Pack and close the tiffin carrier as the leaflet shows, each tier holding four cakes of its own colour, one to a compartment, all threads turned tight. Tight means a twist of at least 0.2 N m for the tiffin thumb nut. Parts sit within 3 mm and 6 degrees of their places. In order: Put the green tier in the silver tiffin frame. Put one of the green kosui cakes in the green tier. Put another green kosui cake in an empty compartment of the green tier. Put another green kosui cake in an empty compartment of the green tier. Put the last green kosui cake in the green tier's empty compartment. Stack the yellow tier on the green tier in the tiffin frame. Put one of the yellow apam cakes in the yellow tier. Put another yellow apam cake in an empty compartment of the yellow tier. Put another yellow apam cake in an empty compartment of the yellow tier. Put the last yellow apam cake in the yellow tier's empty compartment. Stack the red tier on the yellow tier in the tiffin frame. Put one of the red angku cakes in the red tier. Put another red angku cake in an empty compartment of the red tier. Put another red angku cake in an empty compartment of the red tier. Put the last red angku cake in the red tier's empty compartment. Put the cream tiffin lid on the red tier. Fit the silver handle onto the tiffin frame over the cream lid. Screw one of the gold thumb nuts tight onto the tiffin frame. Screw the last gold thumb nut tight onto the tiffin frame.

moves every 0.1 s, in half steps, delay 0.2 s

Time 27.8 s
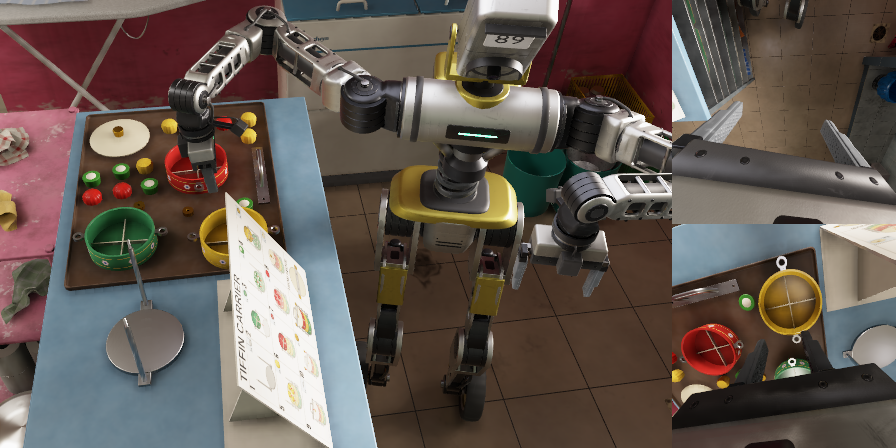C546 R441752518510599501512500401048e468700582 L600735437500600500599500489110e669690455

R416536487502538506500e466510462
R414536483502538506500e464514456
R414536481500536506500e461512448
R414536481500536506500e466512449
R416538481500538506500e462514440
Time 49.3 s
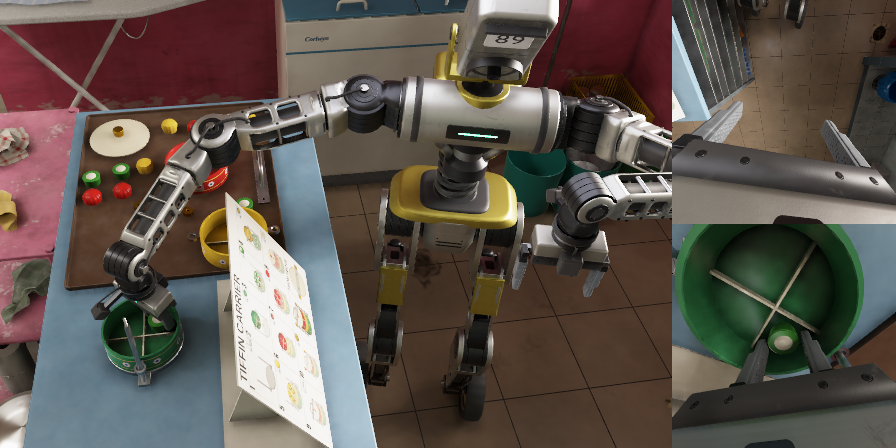C546 R420791458510598514418500558046e448718510 L600735437500600500599500489110e669690455

R500432500
R500410500e493466515
R500394500
R501390504
R506390515
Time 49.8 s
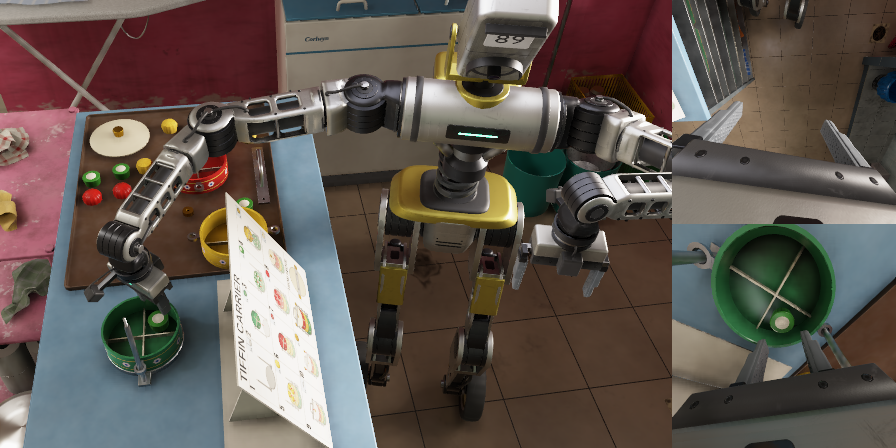C546 R420776458510599514418500558046e447713513 L600735437500600500599500489110e669689455

R514394531
R523408553
R526426569502500499509
R525452565
R523474553
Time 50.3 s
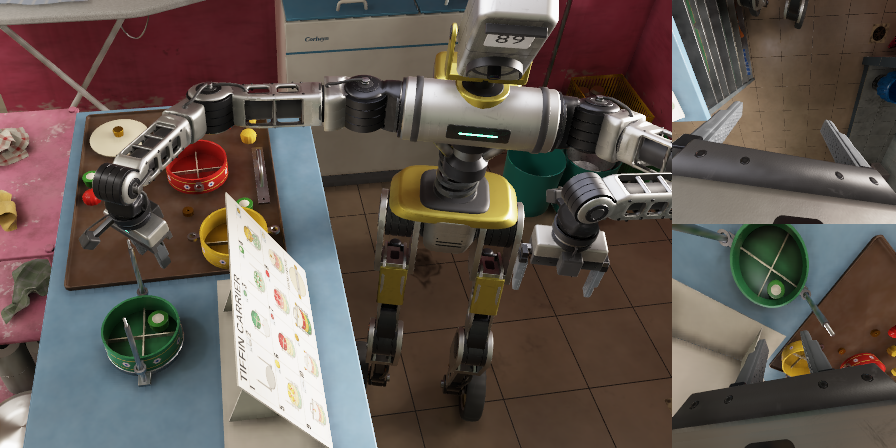C546 R423749466510599514418500558047e446707522 L600735437500600500599500489110e669689455

R522484545
R520486546
R525488559503498497500
R533492582e514486582 Le500502500
R540504598503498497500e527470603
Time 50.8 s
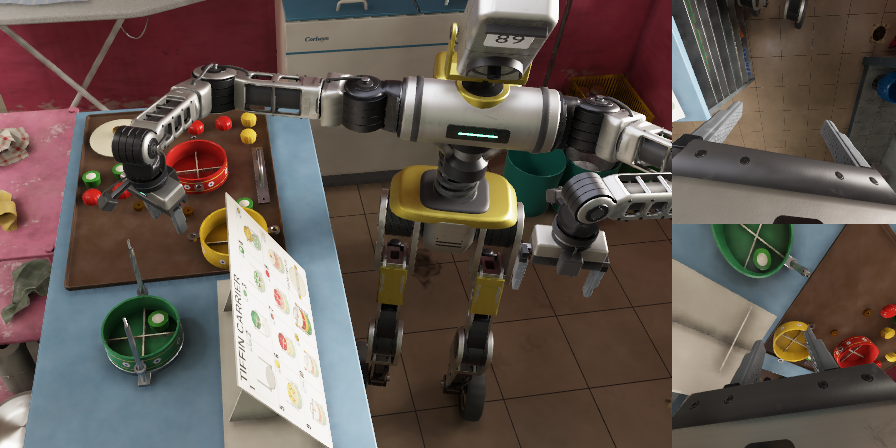C546 R429742480510598515418500558055e446706537 L600735437500600500599500489110e669689455

R542518604503498497500e539450609
R542536600503498497500e550442603
R539552592504498499500
R535564587503498497500
R533572582
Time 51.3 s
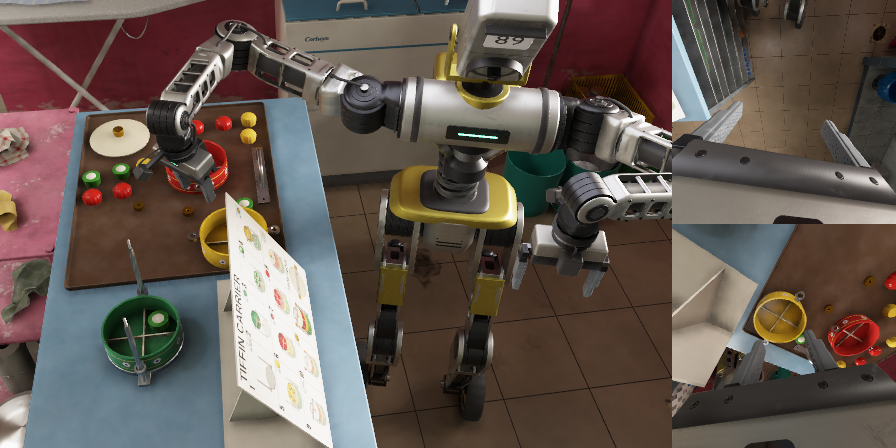C546 R439747505511598518417499556055e454697562 L600735437500600500599500489110e669690455

R532574580501498497500
R532574580504496499500e546494553
R532574580e543500546
R532576578501498497500e540500538
R530576572501498497500e536498531
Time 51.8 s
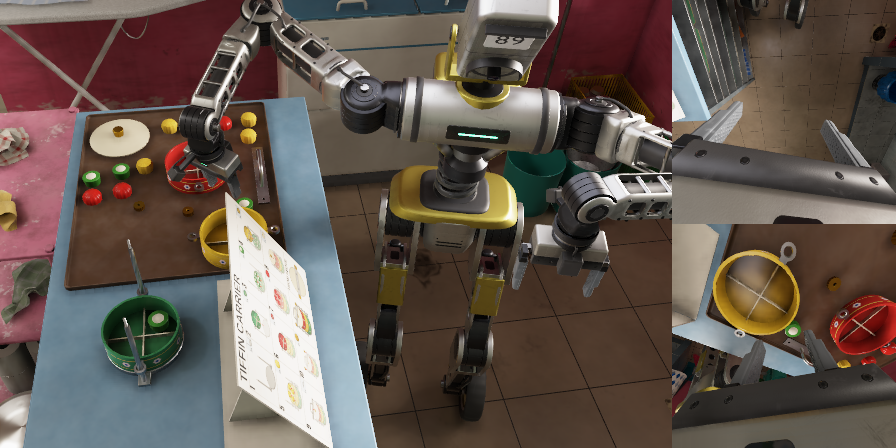C546 R448766527512597520416500554055e467693579 L600735437500600500599500489110e669690455

R525578561502498499500e522504519
R518572542e507510508
R509556522502500499500e493512498
R501534508
R501514502
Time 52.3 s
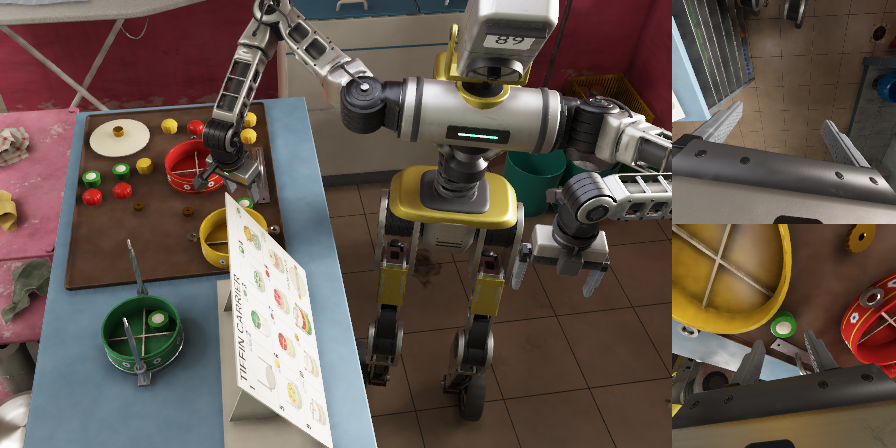C546 R455786543514597522415500553055e474694586 L600735437500600500599500489110e669690455

hold
R500500500
hold
R500506500
R500514500
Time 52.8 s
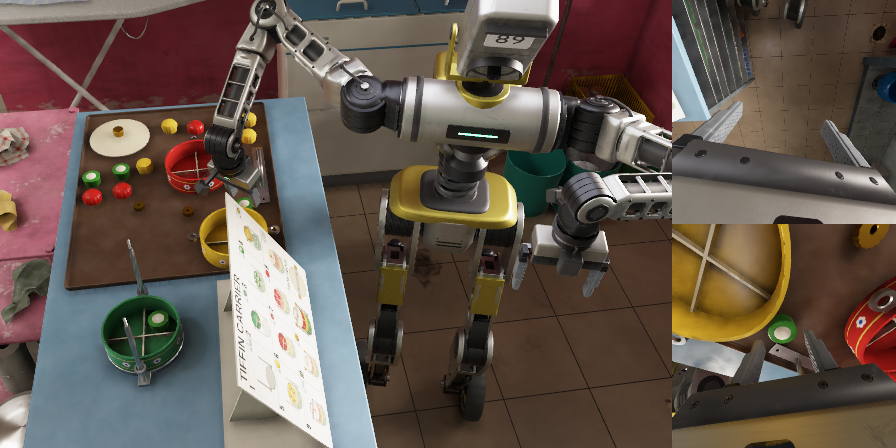C546 R455789543514597522415500553055e472695585 L600735437500600500599500489110e669690455

R500520500500500500497
R499522498
R499516498500500500497
R500508500
R501502502500500500497
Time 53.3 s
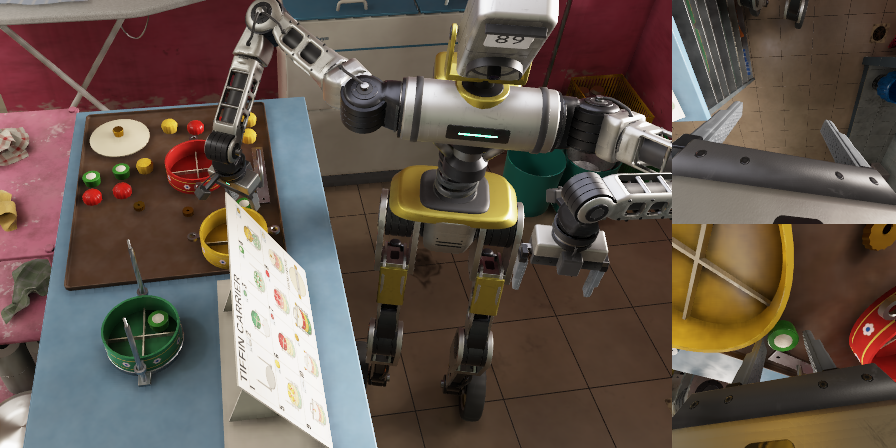C546 R455793543514597522415500553050e471696584 L600735437500600500599500489110e669690455

R500500500
R500500500500500500497
hold
R500500500500500500497
hold
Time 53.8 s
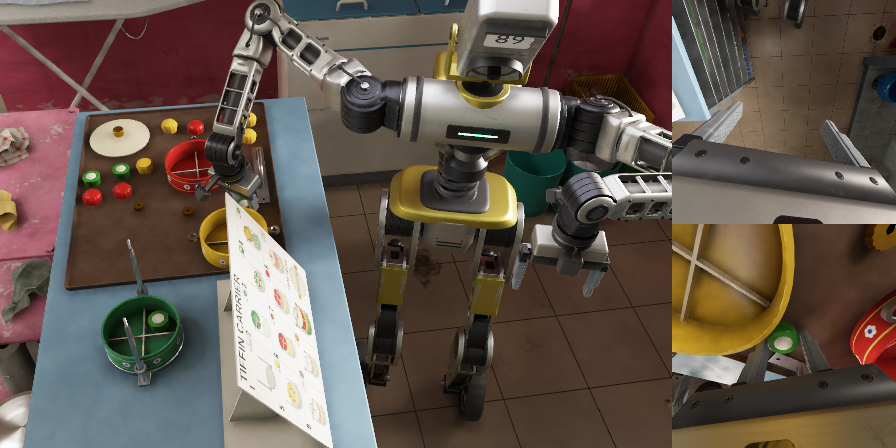C546 R455794543514597522415500553044e470696583 L600735437500600500599500489110e669690455

R500500500500500500497
hold
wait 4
R500482500500500500497
R499462498500500500496e518488514
R497434497500500500509e526480518
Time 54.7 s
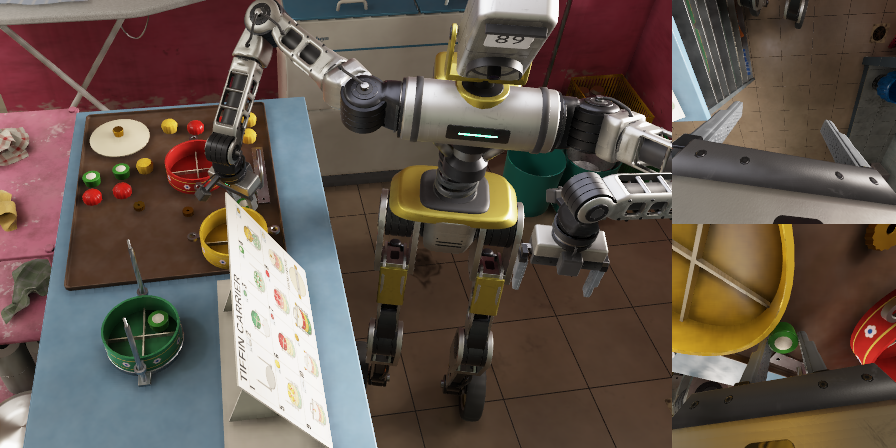C546 R455794543514597522415500553039e470696583 L600735437500600500599500489110e669690455

R490416491500500500497e525474514
R476410477500502500509e509478501
R462418461500506500500e485492484
R455434449500520500509
R455448442500532500500
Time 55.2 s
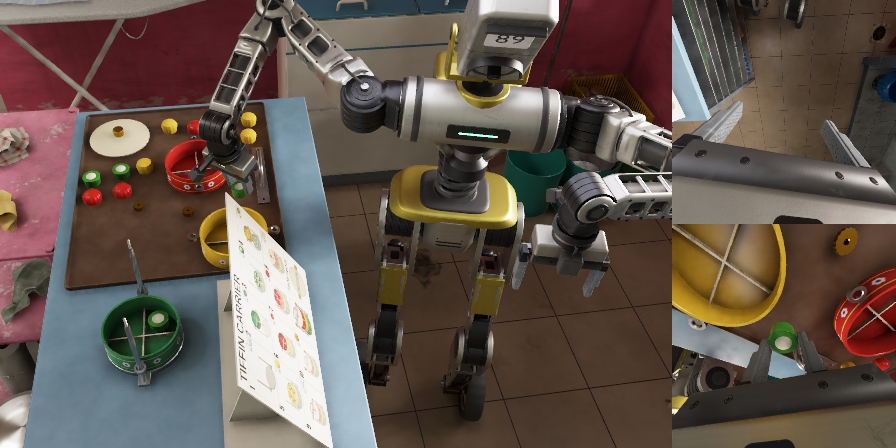C546 R452776541513597522415500553037e475691586 L600735437500600500599500489110e669690455

R458454439500538500500
R461458436500538500500
R464462433500538500500e457514454
R467466429500540500500
R470468428500540500500
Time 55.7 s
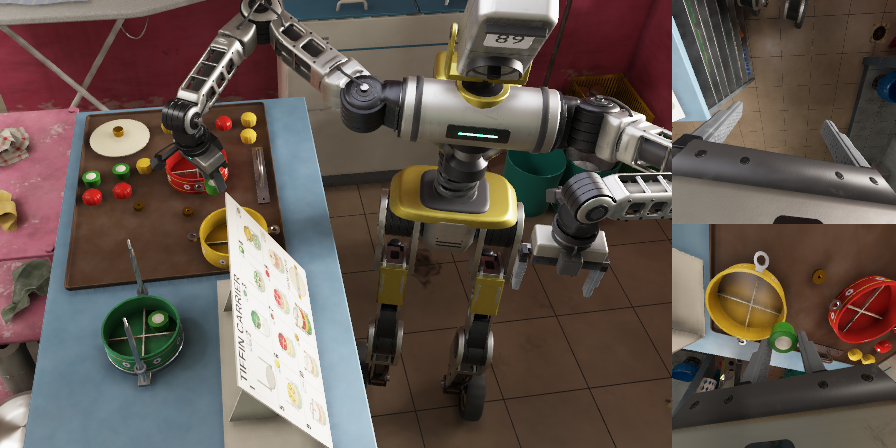C546 R441762526519597517433500574037e465691577 L600735437500600500599500489110e669690455

R475470424500538500500
R480474420500538500500
R481478417500538500500
R482480415500538500500
R484482414500538500500e469530437
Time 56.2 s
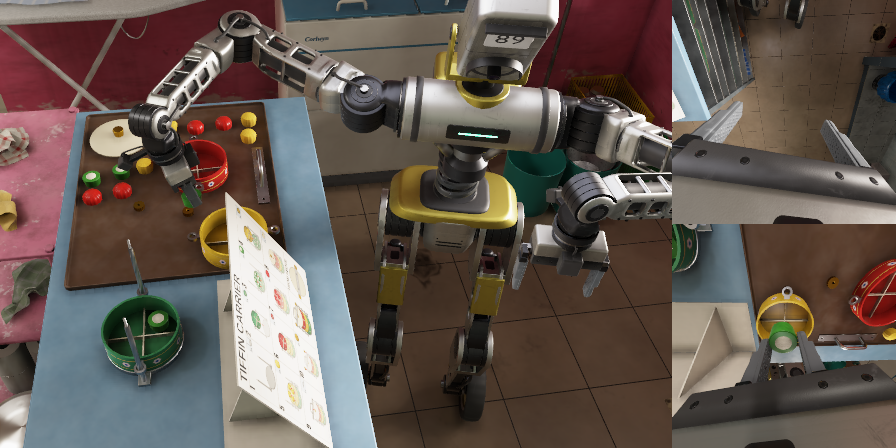C546 R434753506524597510463500593037e455695564 L600735437500600500599500489110e669690455

R486482413500538500500
R485480411498540501500
R485482411499540503500
R486482413501538502500
R485482411500538500500
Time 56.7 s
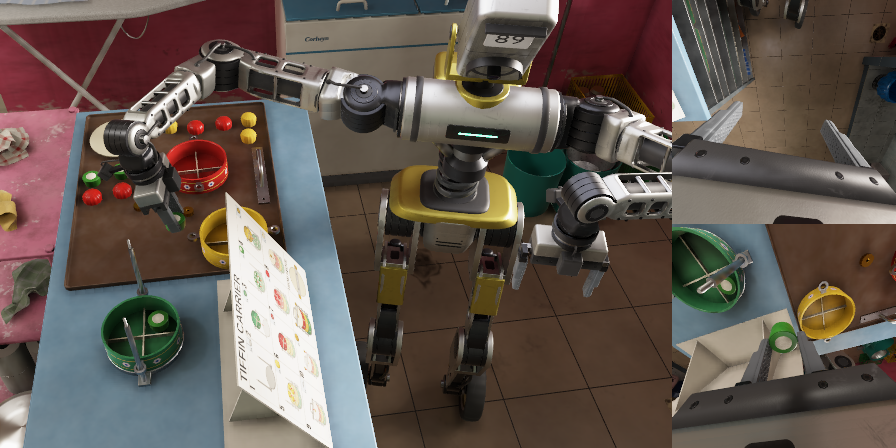C546 R429748483526596501498500600037e448701547 L600735437500600500599500489110e669690455

R485482411500538500500
R485482411500538500500
R486480413498538501500
R485482416499538503500
R486484424501534502500
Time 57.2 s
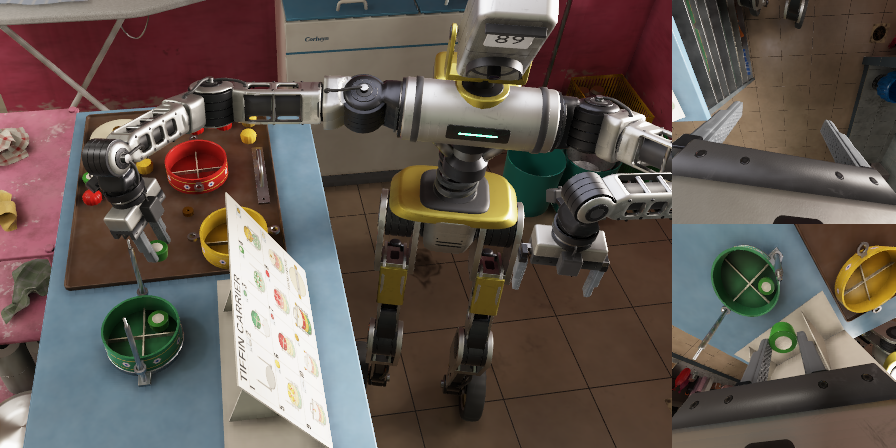C546 R426743460525596492533499594037e445709525 L600735437500600500599500489110e669690455

R491488442501526502500
R493490460499518503500
R495494481
hold
hold
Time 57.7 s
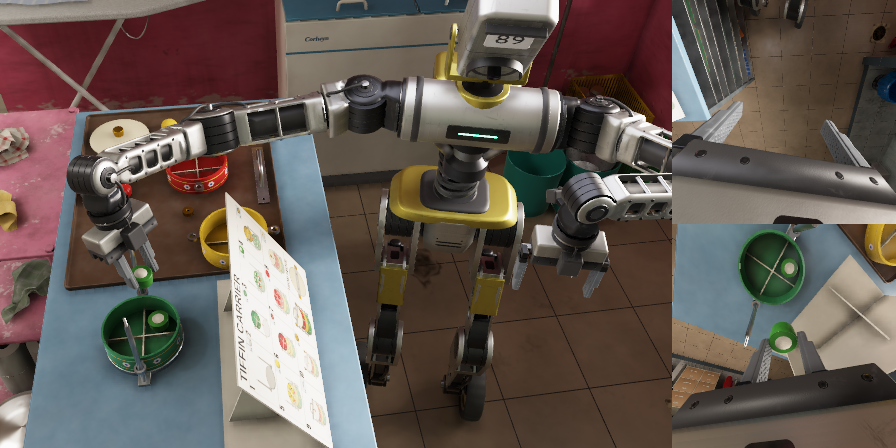C546 R423739442521597486557499582037e449710507 L600735437500600500599500489110e669690455

hold
R498514501
R499532503499500498500
R499558503
R498576501
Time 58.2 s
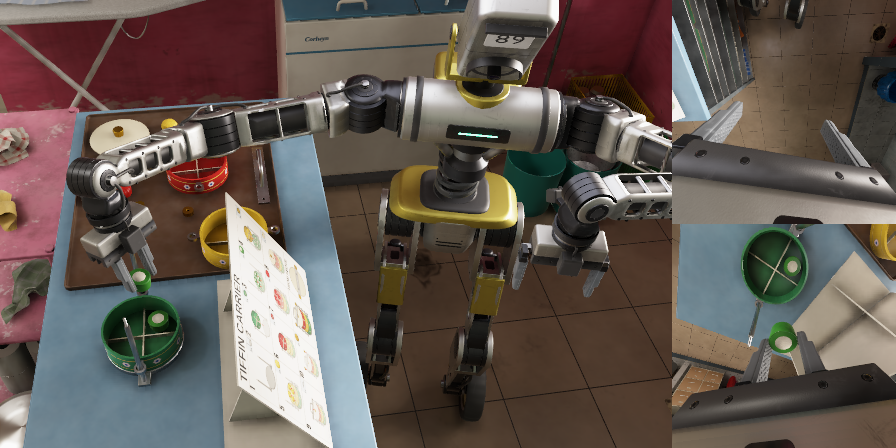C546 R422741441521597485558500582037e449710506 L600735437500600500599500489110e669690455

R500592500
R500598500
R500602500
R500600500
R500598500
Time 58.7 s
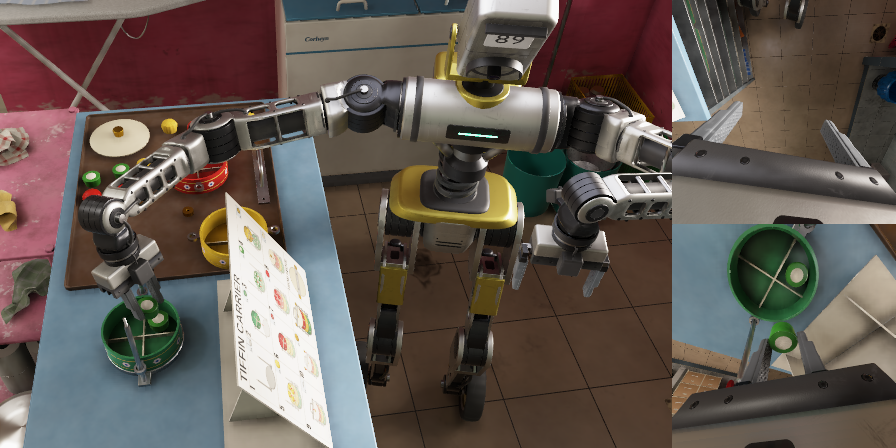C546 R422763442521597485558500581037e448716511 L600735437500600500599500489110e669690455

R500590500
R500572500
R500552500
R500538500
R500528500
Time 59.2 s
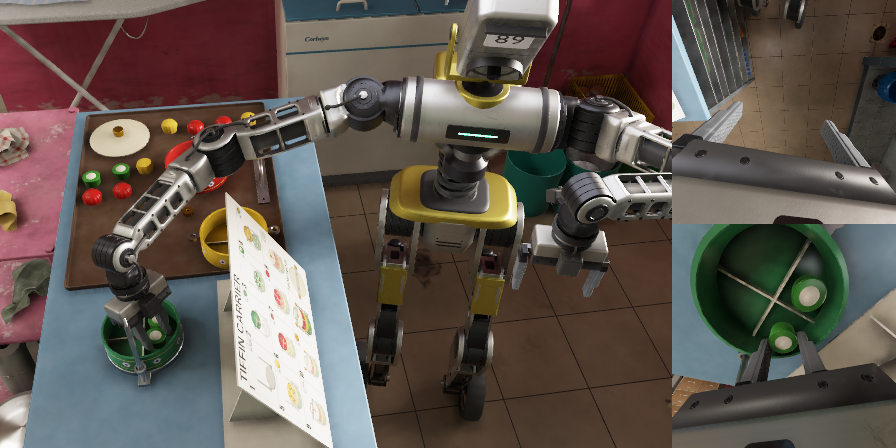C546 R422786442522596485558500581037e449724510 L600735437500600500599500489110e669690455

R498516501
R500504500500500500510
R500500500500500500509
R500500500
hold
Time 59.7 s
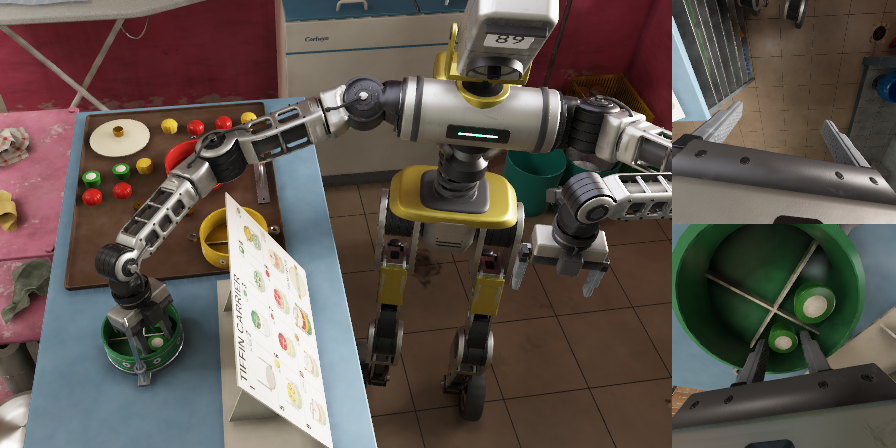C546 R422791442522596485558500582047e450726509 L600735437500600500599500489110e669690455

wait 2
R500482500
R500462500
R500434500
R501412502
R498398505
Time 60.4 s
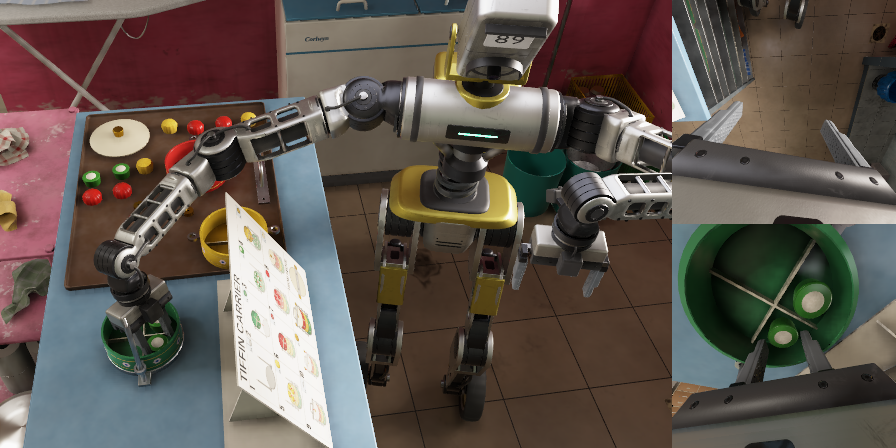C546 R422788441521596485558500581046e450724510 L600735437500600500599500489110e669690455

R494394513
R490396530
R484404547500500500509
R476418567
R472430579503498501500
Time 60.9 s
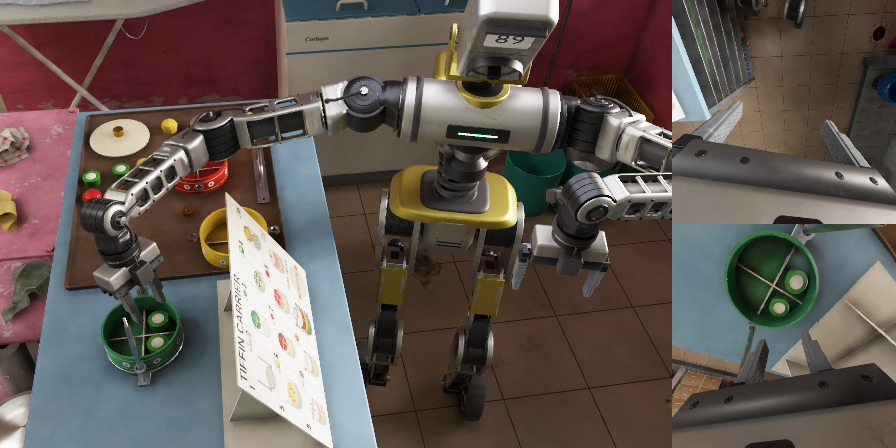C546 R421762445521597485558500581046e447716514 L600735437500600500599500489110e669690455

R468444591504498505500
R464454597507498508500
R462466602508498510500
R462478602509498512500
R461494605509498512500e507472570
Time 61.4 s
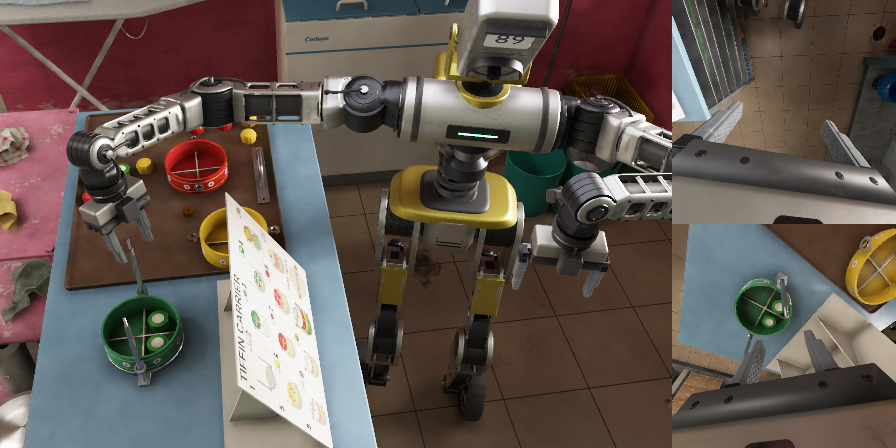C546 R413744466518598488557500582055e445708529 L600735437500600500599500489110e669690455

R461508605509498512500e514476570
R461522605508500510500
R460534603508500510500
R462542598506498511500
R464548597507498512500
